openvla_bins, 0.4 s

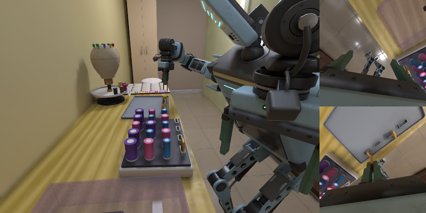R 35 -141 956, -2 94 34, 48 -29 83, 7. L 169 95 273, 2 93 37, -69 -26 68, 110. Base. Camera 414, -2 -93 -38

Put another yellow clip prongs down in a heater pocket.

137 156 60 122 175 149 0 128 128 128 128 128 128 255 128 128 128
